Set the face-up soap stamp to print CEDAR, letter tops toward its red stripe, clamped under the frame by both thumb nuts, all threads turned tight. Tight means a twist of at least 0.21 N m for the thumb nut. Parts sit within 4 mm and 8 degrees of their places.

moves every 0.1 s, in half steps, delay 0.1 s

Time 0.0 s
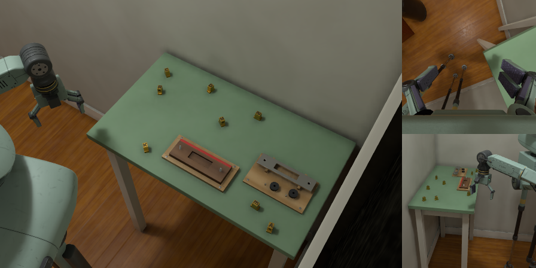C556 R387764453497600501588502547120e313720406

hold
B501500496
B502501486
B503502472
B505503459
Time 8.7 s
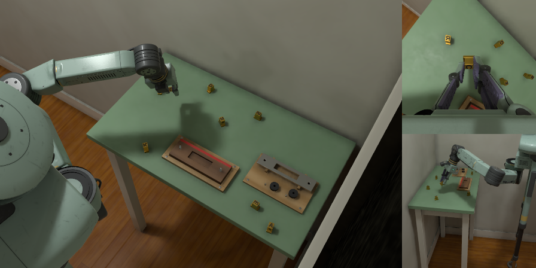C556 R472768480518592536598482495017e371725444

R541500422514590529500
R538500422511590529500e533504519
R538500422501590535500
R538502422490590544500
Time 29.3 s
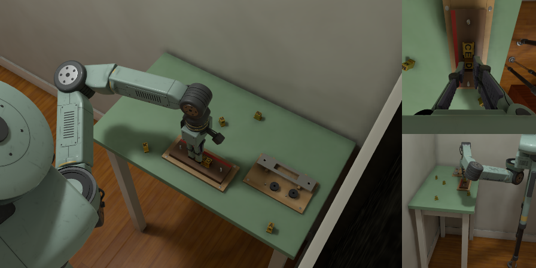C556 R492779429500600500445500417017e407730458

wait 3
R502500499
R503502498
R503504498
R502506499
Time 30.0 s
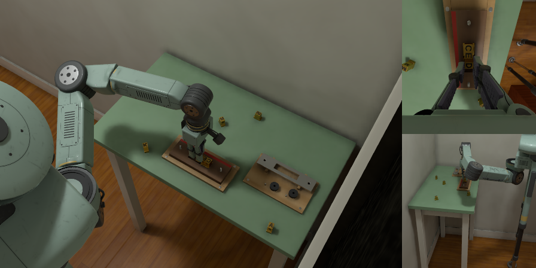C556 R493779429500600500445500417017e408730458

R502508499
R500510500
R500510500
R502508499
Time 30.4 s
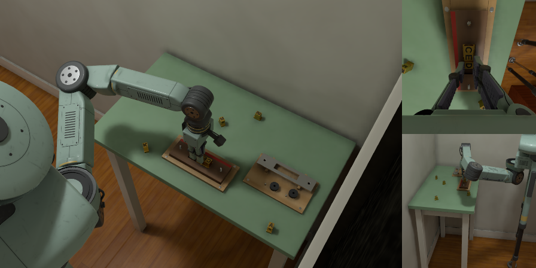C556 R493781429500600500445500417017e408730458

R502506499
R500506500
R500506500
hold
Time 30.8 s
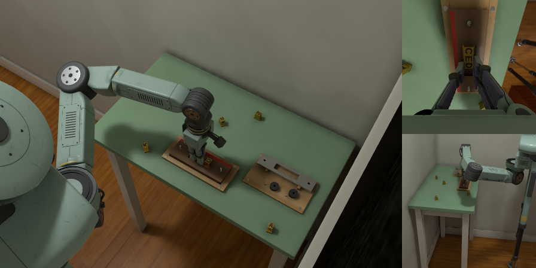C556 R493783429500600500445500417017e408731458

hold
R500500500
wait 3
R500500500500500500513
hold
hold
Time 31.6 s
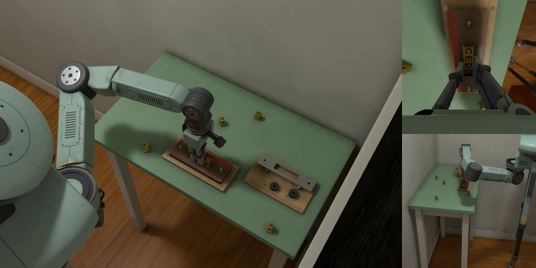C556 R493783429500600500445500417021e408731458

hold
hold
hold
R502492499
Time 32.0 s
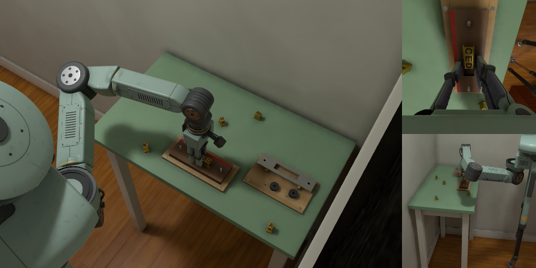C556 R493783429500600500445500417030e408731458

R503470498
R511452488502500492500
R533448463510498475500
R556454439518498460500
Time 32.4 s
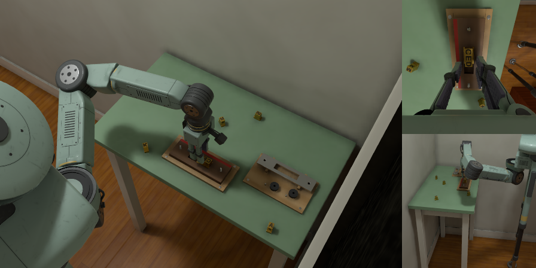C556 R495775427505600502445504416030e409728458

R571474422519498455500
R578494418514498458500
R583500410501498471500e582492495
R582500406489498486500e616524500
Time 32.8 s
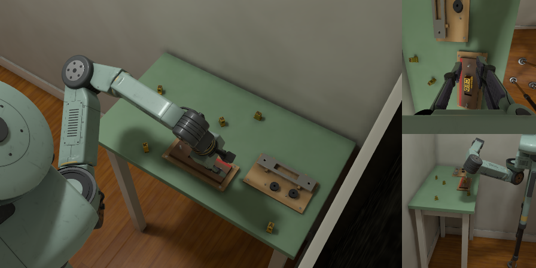C556 R511771410534593514452530417030e416722456

R581500407482498495500e621528493
R579502408477498498500
R578502406467498504500
R574508411462496507500
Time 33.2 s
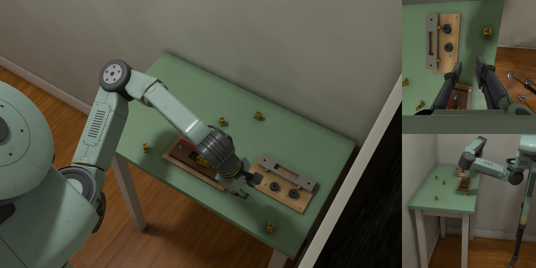C556 R529770389537593501454519413030e441725453

R564528424470496505500
R546544445482498502500
R523540473492500498500
R507530493
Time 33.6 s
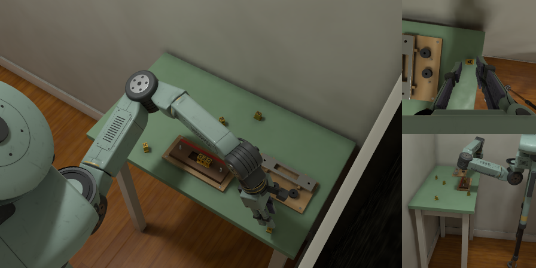C556 R541778374534593484456500410030e458732448

R502518499
R500508500
R500504500
hold
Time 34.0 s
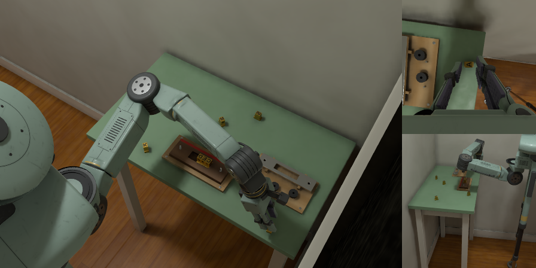C556 R541780374534592484456500410030e458734449

hold
R500518500
R498534501499500503493
R500532500
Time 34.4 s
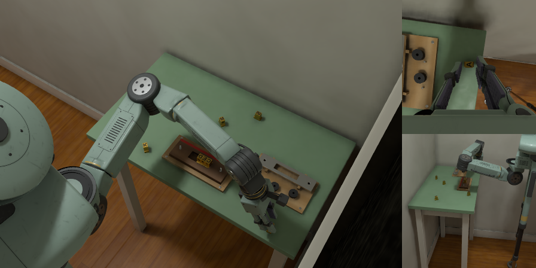C556 R541783374534593484456500410030e458734449

R500524500
R500512500
hold
R500500500
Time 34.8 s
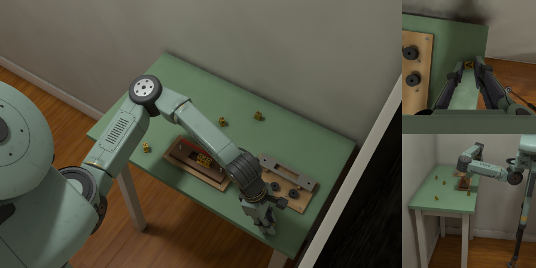C556 R542787374533593483456500410023e459737449

R500500500500500500490
hold
hold
hold
hold
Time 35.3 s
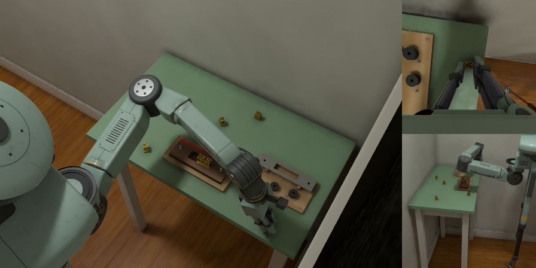C556 R542787374533593483456500410018e459737449

hold
R500500500500500500494
hold
hold
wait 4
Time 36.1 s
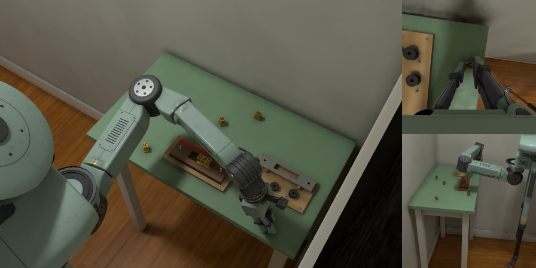C556 R542787374533593483456500410017e459737449

hold
R500476500
R498448501
R494418506503500498500
R486408516508502497500e485458495
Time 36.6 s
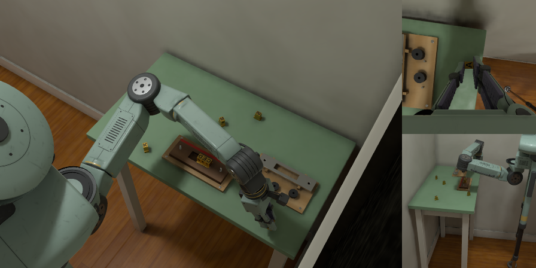C556 R541780374533593484456500410017e458734449

R463434542517504494500
R439468569528504492500
R428490581532504494500
R427498584529504498500
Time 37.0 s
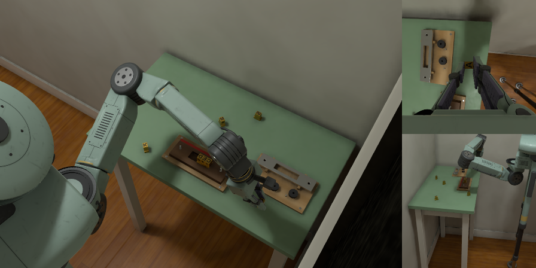C556 R531767385538592497454516413017e448726451

R426502585523506502500
R422502587516506507500
R421502588510504508500
R421502585503504508500e396540518
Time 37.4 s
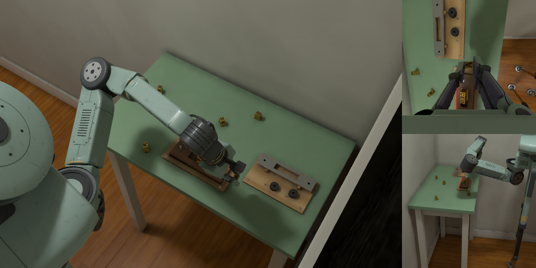C556 R515767404537592510450529418017e427724456

R425502580484504508500e393570518
R425502580466504510500
R427504579459504507500
R431510574462504503500
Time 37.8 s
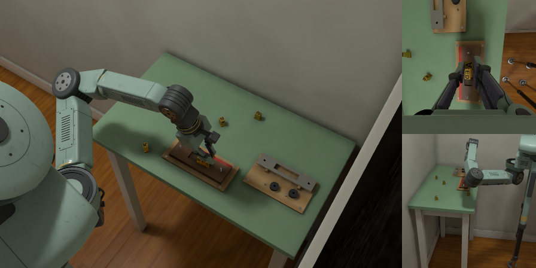C556 R498767422532594493446512417017e403738459

R449534554478504502500
R471558533492502503500
R488554515
R496534505
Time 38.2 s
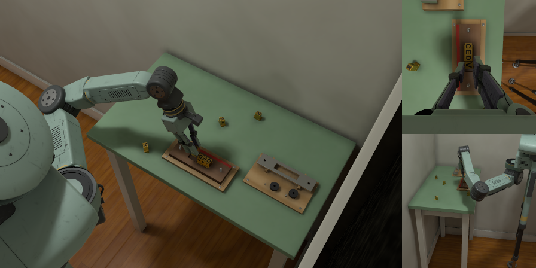C556 R488777432531593479445500417017e388757457

R497518499
R500508500
hold
hold
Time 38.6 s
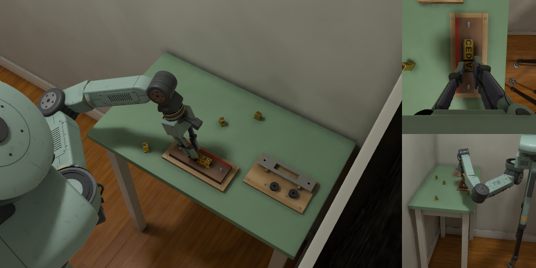C556 R488779432531593479445500417017e387758457

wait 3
R502502499
R502504496
R502506496
R502508499
R500510500
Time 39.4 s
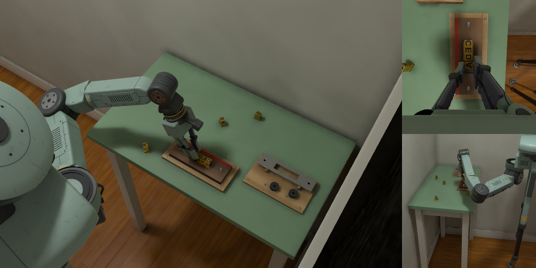C556 R489780432531593479445500417017e387759457

R500510500
R502508499
R502508499
R502506499
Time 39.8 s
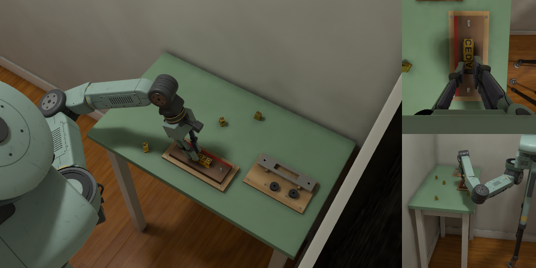C556 R489782432531593479445500417017e387760457

R502506499
R500506500
hold
R500500500
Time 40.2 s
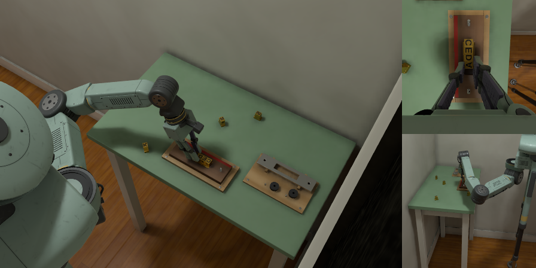C556 R489783432531593479445500417017e387760457

hold
hold
hold
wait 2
R500500500500500500512
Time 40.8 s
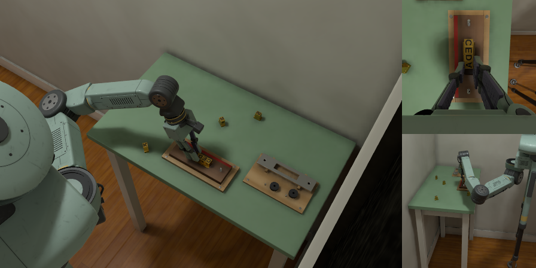C556 R489783432531593479445500417017e387760457

hold
hold
hold
hold
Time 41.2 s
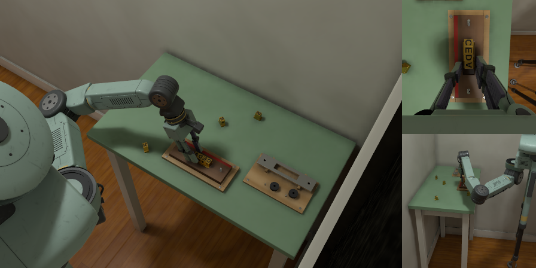C556 R489783431531593479445500417030e387760457

R500482500
R498458504
R488446526515496502500
R477446557536490505500
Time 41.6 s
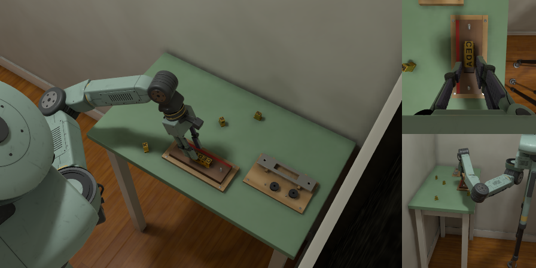C556 R488776434530594484446503416030e387754457

R466460581551486506500
R458484595559482508500
R455498602549480507500
R454500603529478505500
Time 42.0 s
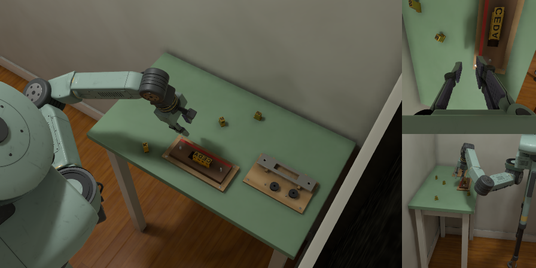C556 R479771454525594524455533417030e379742453

R451500606515474502500
R451500609507472500500
R453500605494474499500
R454502600480476498500
